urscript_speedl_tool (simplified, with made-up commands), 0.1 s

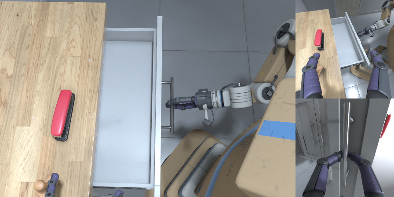R 62 926 283, -94 34 -1, -34 -94 2, 0, tips 0 -6 146, 0 4 145. L -145 636 8, 21 65 73, 97 -3 -24, 126, tips 0 75 146, 0 -74 147. Camera 1718, -1 95 31, 100 1 0

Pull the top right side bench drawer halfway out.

right: speedl(in_tool([0.000, 0.000, 0.000, 0.00, 0.00, 0.00]), a=5)
right: rq_move(255)
right: set_thumb([0.000, -0.150, 0.070])
right: set_index([0.000, 0.210, 0.110])
left: speedl(in_tool([0.000, 0.000, 0.000, 0.00, 0.00, 0.00]), a=5)
left: rq_move(0)
left: set_thumb([0.000, 0.000, 0.000])
left: set_index([0.000, 0.000, 0.000])
